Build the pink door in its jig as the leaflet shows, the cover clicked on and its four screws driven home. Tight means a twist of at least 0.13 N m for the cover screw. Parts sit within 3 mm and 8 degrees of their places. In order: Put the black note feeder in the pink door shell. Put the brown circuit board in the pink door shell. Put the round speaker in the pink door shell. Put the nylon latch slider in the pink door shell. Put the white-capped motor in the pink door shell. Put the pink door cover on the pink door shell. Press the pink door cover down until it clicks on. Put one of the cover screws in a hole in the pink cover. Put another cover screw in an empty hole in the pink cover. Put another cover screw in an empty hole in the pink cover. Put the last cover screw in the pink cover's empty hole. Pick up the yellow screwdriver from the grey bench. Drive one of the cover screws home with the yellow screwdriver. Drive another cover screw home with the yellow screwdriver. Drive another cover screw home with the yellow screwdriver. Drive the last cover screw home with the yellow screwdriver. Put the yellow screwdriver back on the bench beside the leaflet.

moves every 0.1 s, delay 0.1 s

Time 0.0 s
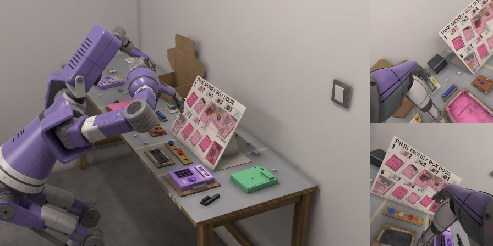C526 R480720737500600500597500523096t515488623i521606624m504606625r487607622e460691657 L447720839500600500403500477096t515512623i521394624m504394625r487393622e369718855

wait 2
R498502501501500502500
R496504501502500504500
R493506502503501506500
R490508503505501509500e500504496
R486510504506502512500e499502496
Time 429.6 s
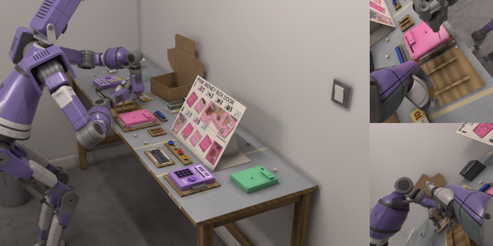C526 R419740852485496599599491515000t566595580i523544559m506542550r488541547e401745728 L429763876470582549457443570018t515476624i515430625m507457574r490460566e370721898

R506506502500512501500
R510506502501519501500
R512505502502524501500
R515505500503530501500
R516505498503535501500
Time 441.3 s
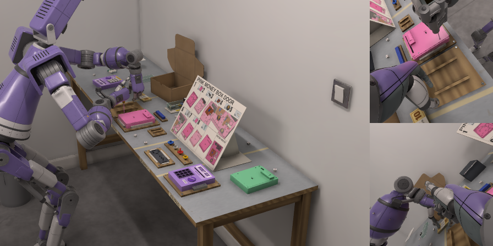C526 R419740852488497599599491512000t566595580i523544559m506542550r488541547e401746729 L429763876470582549457443570018t515476624i515430625m507457574r490460566e370721898

R509506501501519501500
R511506501502524501500
R513505500502529501500
R515505499502533501500
R515505497503535501500
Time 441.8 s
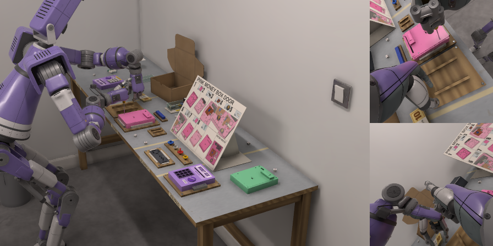C526 R426740852526498597596490474000t566595580i523544559m506542550r488541547e394755738 L429763876470582549457443570018t515476624i515430625m507457574r490460566e370721898

R514505496503535500500e469523550
R514505494503535500500e473517553
R513505492503535500500e476512553
R512505490503535500500e479507553
R511505489502535500500e483501551
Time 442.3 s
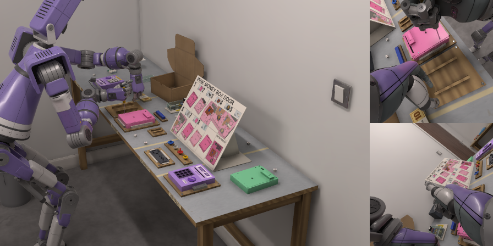C526 R436740847580498560559490420000t566595580i523544559m506542550r488541547e379767769 L429763876470582549457443570018t515476624i515430625m507457574r490460566e370721898

R508505490502530499500e489497543
R506505491503525499500e498494533
R503505495503515499500e503495519
R501505498
hold
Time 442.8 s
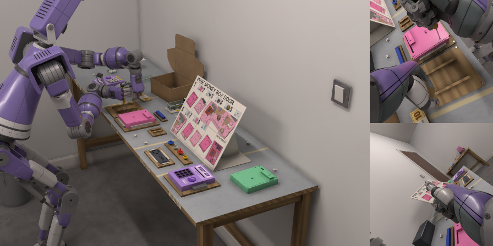C526 R439740843595498530530490405000t566595580i523544559m506542550r488541547e377765783 L429763876470582549457443570018t515476624i515430625m507457574r490460566e370721898

hold
R499500500
R497496501502499498500
R495495505502487498500
R493497509501473499500e509504461
R488499511501459499500e518501439
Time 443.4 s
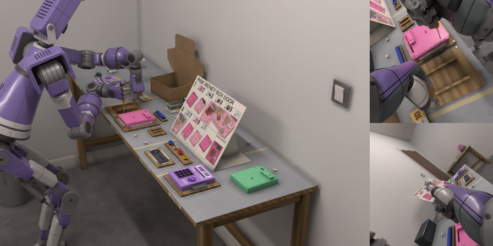C526 R438739845591497542541492409000t566595580i523544559m505542550r488541547e378766776 L429763876470582549457443570018t515476624i515430625m507457574r490460566e370721899

R484500513500450499500e528492423
R480500511500446499500e536478418
R477499508500446500500e543464419
R478500503500452500500
R483500499500461500500
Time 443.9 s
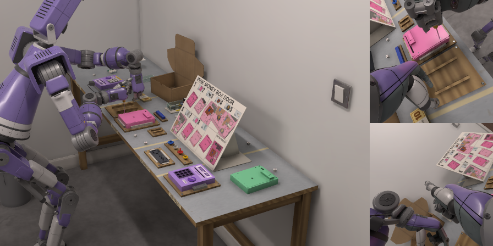C526 R425738852525496597596491475000t566595580i523544559m505542550r488541547e396754738 L429763876470582549457443570018t515476624i515430625m507457574r490460566e370721898

R487501498500470500500
R492501498500479500500
R497501498499489500500
hold
R500500500
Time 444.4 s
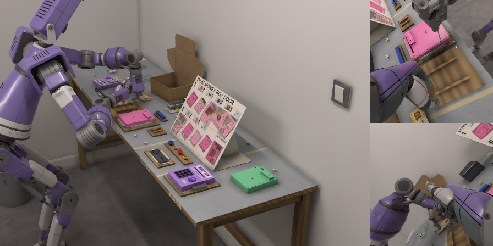C526 R419739852485496599599492514000t566595580i523544559m505542550r488541547e401745728 L429763876470582549457443570018t515476624i515430625m507457574r490460566e370721898

hold
R499500500500498500500
R495498498501487500500
R491495495501477500500
R490497494500476500500
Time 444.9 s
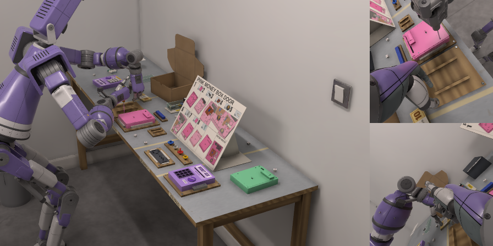C526 R416738851468495595595491531000t566595580i523544559m505542550r488541547e402742725 L429763876470582549457443570018t515476624i515430625m507457574r490460566e370721898

R492500495499480500500e466527502
R495503495499483500500e458536512
R496503494499484500500e471527514
R495499494500483500500
R494500495500483500500
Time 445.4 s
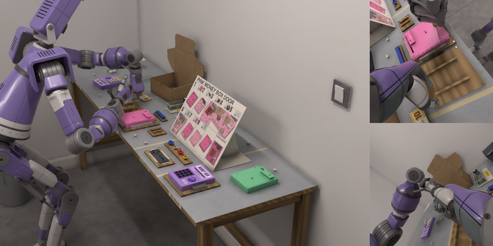C526 R412738848442496581581492558000t566595580i523544559m505542550r488541547e389753728 L429763876470582549457443570018t515476624i515430625m507457574r490460566e370721898

R493500492500475500500
R491500486500462500500
R493499483501458500500
R495499484501462500500
R497500487500471499500
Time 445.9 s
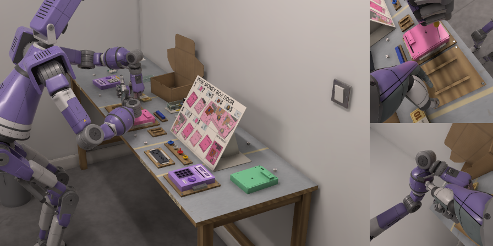C526 R407738839405495532532492594000t566595580i523544559m505542550r488541547e401752741 L429763876470582549457443570018t515476624i515430625m507457574r490460566e370721898

R498502491500480499500
R499502495499488499500
R500501498
R500500500500499500500
R500500500
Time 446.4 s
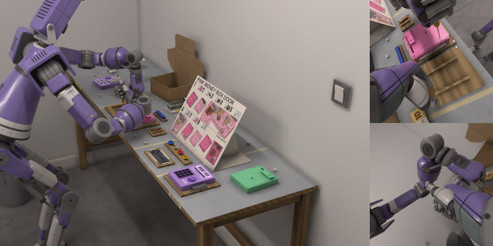C526 R406739835401496512513492599000t566595580i523544559m505542550r488541547e406750747 L429763876470582549457443570018t515476624i515430625m507457574r490460566e370721898

hold
R500502500
R499504501
R498506501
R497506501
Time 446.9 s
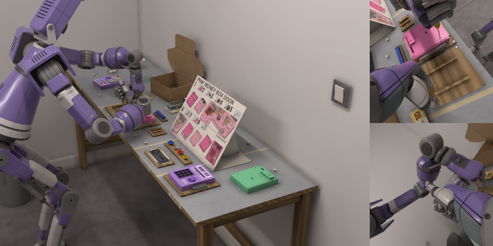C526 R406740835401496512513491599000t566595580i523544559m505542550r488541547e406751747 L429763876470582549457443570018t515476624i515430625m507457574r490460566e370721898

R498507502499503500500
R499507504499507501500e494502491
R501506506499512502500
R502506508500516503500
R502505510500520503500
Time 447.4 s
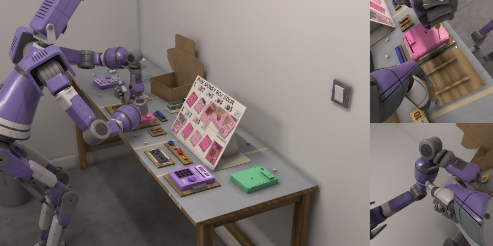C526 R406740838404499527527491596000t566595580i523544559m506542550r488541547e402752743 L429763876470582549457443570018t515476624i515430625m507457574r490460566e370721898

R503505511500525503500
R505505511500528504500
R507505512500529504500
R507505512501530503500
R508505511501529503500e477504485
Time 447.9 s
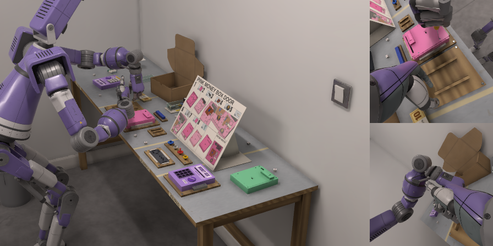C526 R409740846428499569569490572000t566595580i523544559m506542550r488541547e390755732 L429763876470582549457443570018t515476624i515430625m507457574r490460566e370721898

R509505509501527504500
R509506507501525504500
R506505506502520503500
R505505504503516503500
R505505504503515504500
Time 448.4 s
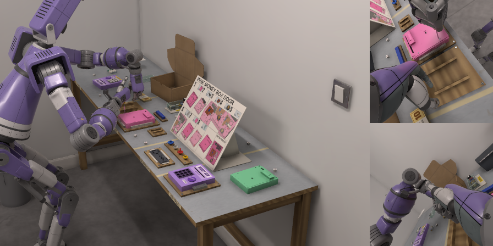C526 R415741850458499591590489542000t566595580i523544559m506542550r488541547e395747725 L429763876470582549457443570018t515476624i515430625m507457574r490460566e370721898

R505505507503518504500
R507505507503522504500
R511505506504528504500
R514505504504533503500
R515505502504537503500
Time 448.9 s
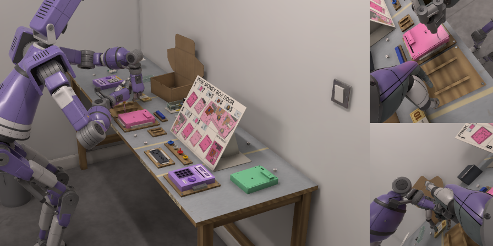C526 R421740852497499600599489503000t566594580i523544559m506542550r488541547e401746729 L429763876470582549457443570018t515476624i515430625m507457574r490460566e370721898

R516505499504540503500
R517505497504542502500e461537558
R517505494504542501500e465527561
R517505492504542501500e468519564
R515506490503540501500e473511561
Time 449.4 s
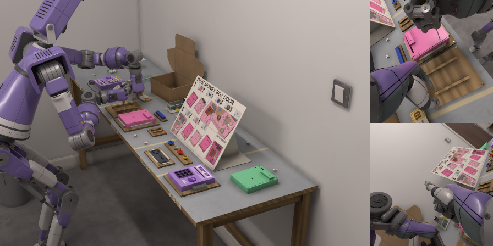C526 R434740849568498573573490432000t566594580i523544559m506542550r488541547e382765761 L429763876470582549457443570018t515476624i515430625m507457574r490460566e370721898

R513506489503539500500e479504558
R510505488503535499500e486498551
R507504491503525498500
R503504495503513498500
hold
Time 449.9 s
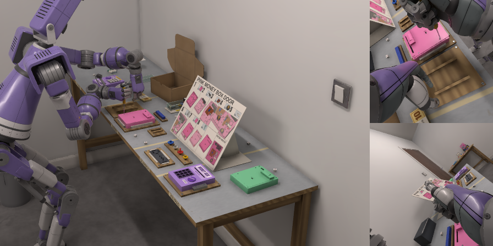C526 R439741843595498532532489406000t566594580i523544559m506542550r488541547e376765782 L429763876470582549457443570018t515476624i515430625m507457574r490460566e370721898

R500505500503502498500
hold
hold
R499499500
R497494501503498498500
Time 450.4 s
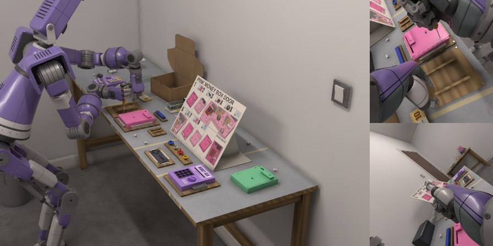C526 R439741842595498531531490405000t566594580i523544559m506542550r488541547e376765782 L429763876470582549457443570018t515476624i515430625m507457574r490460566e370721898

R494493506503485498500
R491495510502470499500e510504458
R487497512501457499500e520500435
R483499512501450499500e530490423
R478500510500445500500e540475415
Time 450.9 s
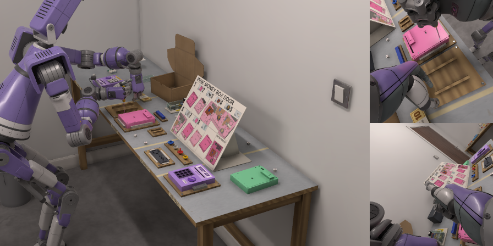C526 R432738850563496578577491437000t566595580i523544559m505542550r488541547e383765758 L429763876470582549457443570018t515476624i515430625m507457574r490460566e370721898

R477499507500446500500e544461420
R479499502500452500500e539456435
R483500498500461500500e529460453
R487502497500469500500
R491503497500478500500
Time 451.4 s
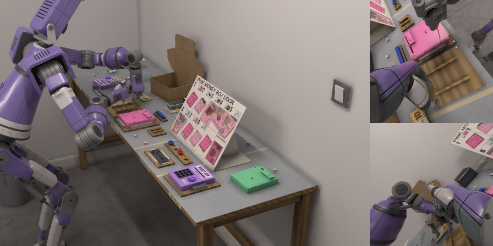C526 R419738852489496599599492511000t566595580i523544559m505542550r488541547e400746728 L429763876470582549457443570018t515476624i515430625m507457574r490460566e370721898

R496503498499488500500
R499501499499495500500
R500500500500499500500
hold
hold
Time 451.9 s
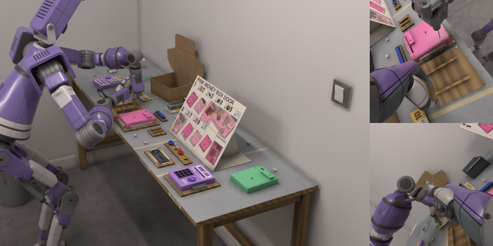C526 R418739851478496597597492522000t566595580i523544559m505542550r487541547e401744726 L429763876470582549457443570018t515476624i515430625m507457574r490460566e370721898

R501502501
R501505501
R500506502
R500506502500501500500
R503506502500507501500
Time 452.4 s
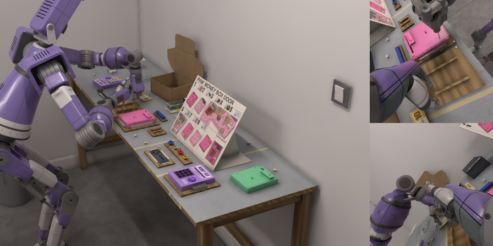C526 R418740852478497598597491521000t566595580i523544559m506542550r488541547e400745727 L429763876470582549457443570018t515476624i515430625m507457574r490460566e370721898

R507506502501514501500
R510505503502521501500
R512505502502527501500
R514505501502533501500
R516505499502537501500
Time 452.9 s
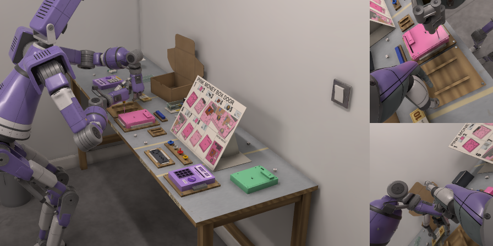C526 R423740853511498599599490489000t566595580i523544559m506542550r488541547e397752734 L429763876470582549457443570018t515476624i515430625m507457574r490460566e370721898

R517505496503540501500
R517505494503542501500e463527561
R516505491503542501500e469517564
R515505489503542500500e473509564
R513505487503542500500e479502562
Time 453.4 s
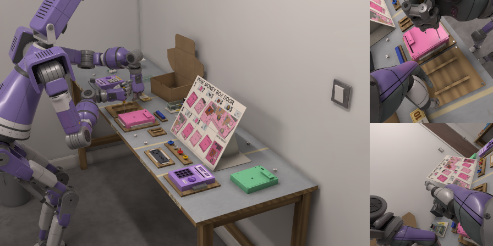C526 R436740847578497562562490422000t566595580i523544559m506542550r488541547e377767767 L429763876470582549457443570018t515476624i515430625m507457574r490460566e370721898

R511505486502542500500e493494559
R508505486502537499500e510487548
R506505487502531498500e518485535
R503504491502519498500e513490521
Re505496508
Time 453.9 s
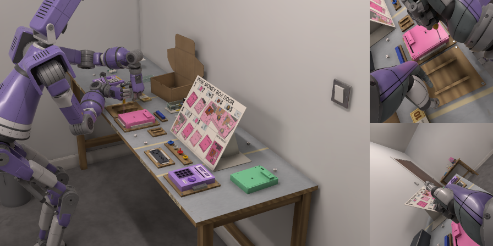C526 R440740839599498510510491401000t566595580i523544559m506542550r488541547e380762789 L429763876470582549457443570018t515476624i515430625m507457574r490460566e370721898

hold
hold
R499499500
R497495501501498498500e508499496
R495493507501483498500e503506479
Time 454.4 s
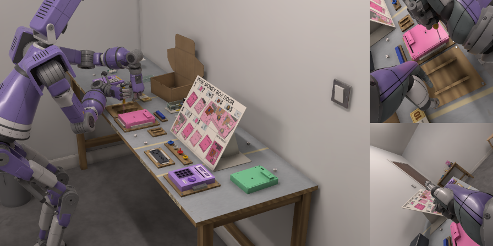C526 R440740839599497510510491401000t566595580i523544559m505542550r488541547e381762789 L429763876470582549457443570018t515476624i515430625m507457574r490460566e370721898

R494494513501466499500e500512457
R489498516500452499500e506510435
R484499517500444499500e521499419
R479500515500440499500e534484410
R476500511500440500500e543466410
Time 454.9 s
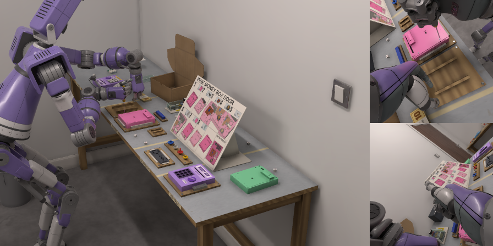C526 R432738850558496581581491442000t566595580i523544559m505542550r488541547e389762755 L429763876470582549457443570018t515476624i515430625m507457574r490460566e370721898

R476500505500444500500e543453421
R477500501500448500500
R483502497500460501500
R490503496499473500500
R495503498499485500500
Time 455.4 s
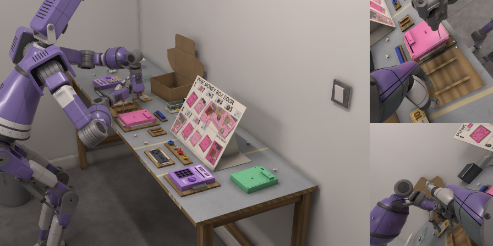C526 R419738852486495599599492513000t566595580i523544559m505542550r488541547e403745729 L429763876470582549457443570018t515476624i515430625m507457574r490460566e370721898

hold
hold
hold
hold
R501502500500500499500
R500505500501500498500
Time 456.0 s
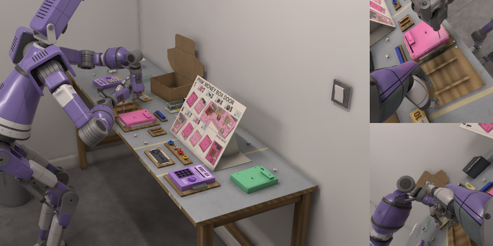C526 R418739851478496597597492522000t566595580i523544559m505542550r488541547e404742726 L429763876470582549457443570018t515476624i515430625m507457574r490460566e370721898

R500506501
R500505502500501500500
R503506503500507501500
R506505503501514501500
R509505502502521501500
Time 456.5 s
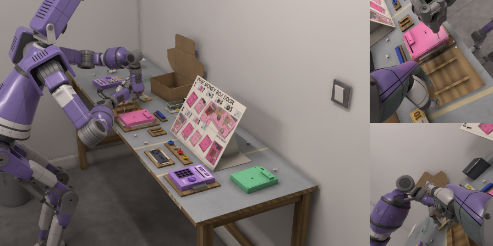C526 R419740852484497599598489515000t566595580i523544559m506542550r488541547e403744729 L429763876470582549457443570018t515476624i515430625m507457574r490460566e370721898

R511505501502527501500
R514504500502533501500
R516505499502537501500e470537547
R516504497502540501500e467533555
R516504494502541501500e466528560
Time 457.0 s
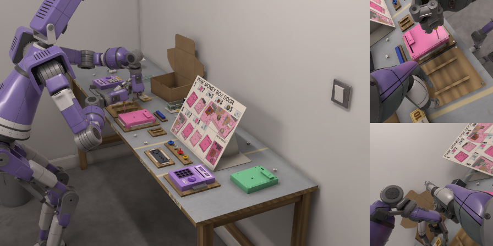C526 R427740852531497595594489469000t566595580i523544559m506542550r488541547e394757742 L429763876470582549457443570018t515476624i515430625m507457574r490460566e370721898

R516504492502542501500e468520562
R514504489502542501500e472513564
R512504487502541500500e479504560
R511504485502541500500e487497558
R508505485501537500500e501490549
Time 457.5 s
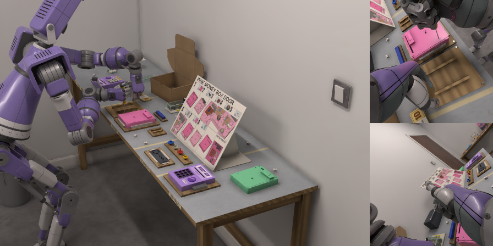C526 R438740844590496543542489410000t566595580i523544559m505542551r488542548e379765779 L429763876470582549457443570018t515476624i515430625m507457574r490460566e370721898

R505505487501530500500e512486536
R502504492501518500500e510490521
R500504497501508499500
R499504499
hold
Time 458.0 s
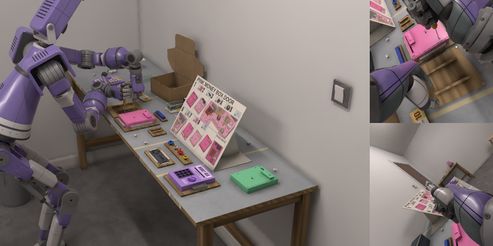C526 R440740839600496509508490401000t566595580i523544559m505542551r488542548e382761789 L429763876470582549457443570018t515476624i515430625m507457574r490460566e370721898

hold
R498500500
R497496500
R497495500
hold
hold
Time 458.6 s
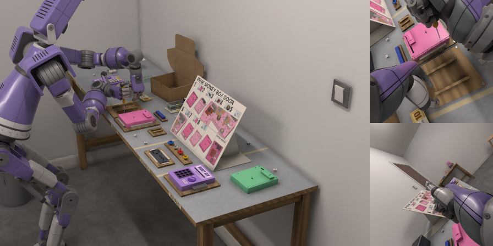C526 R440739838600496509508490401000t566595580i523544559m505542550r487541548e382761789 L429763876470582549457443570018t515476624i515430625m507457574r490460566e370721898

hold
R497498507500483500500e495508480
R493497514500464499500e491515456
R488498516501451499500e500512433
R484499517501443499500e518501418
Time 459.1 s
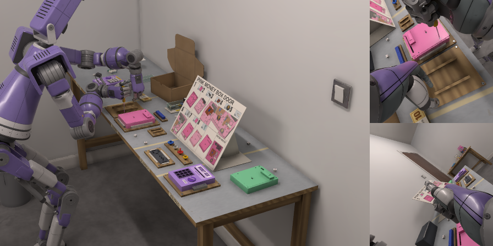C526 R438738844591495540540490409000t566595580i523544559m505542550r487541548e381764781 L429763876470582549457443570018t515476624i515430625m507457574r490460566e370721898

R479500514500440500500e534484410
R476500510500440500500e543466411
R476499505500444500500e544452420
R478500501500449500500
R484502498499460500500
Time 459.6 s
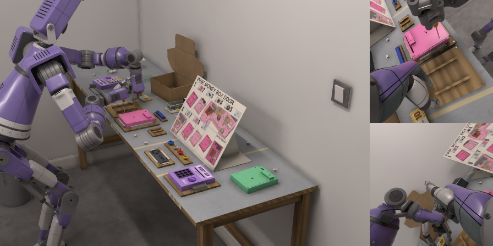C526 R423737852512494599599490487000t566595580i523544559m505542550r487541548e397754738 L429763876470582549457443570018t515476624i515430625m507457574r490460566e370721898

R489504496499472500500
R495503497499485500500
hold
R501500500500499500500
hold
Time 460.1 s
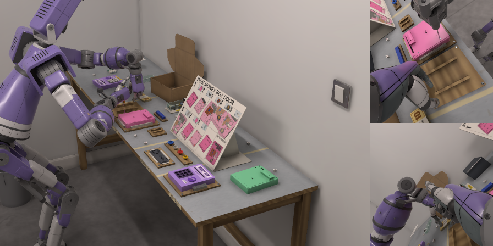C526 R418738851478494597597491521000t566595580i523544559m505542550r487541548e403742726 L429763876470582549457443570018t515476624i515430625m507457574r490460566e370721898

hold
R501501500500503500500
R501502501500505500500
R501503501500504500500
R500504501
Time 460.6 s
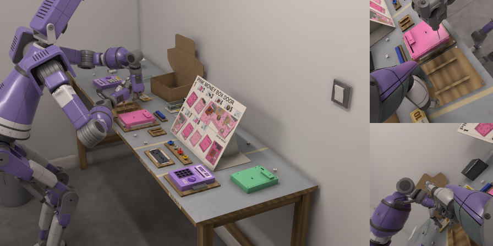C526 R418739851483494598598491517000t566595580i523544559m505542550r487541548e402743727 L429763876470582549457443570018t515476624i515430625m507457574r490460566e370721898

R500505502
R500505502
hold
hold
R501505500
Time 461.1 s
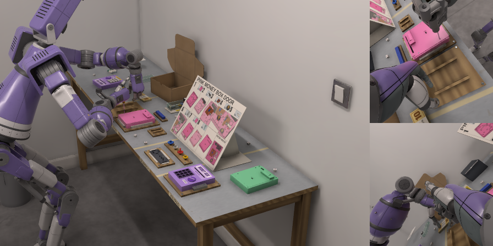C526 R418740852483496598598490517000t566595580i523544559m506542550r488541547e402743727 L429763876470582549457443570018t515476624i515430625m507457574r490460566e370721898

hold
hold
R500500499
R500497498
R501496498
hold
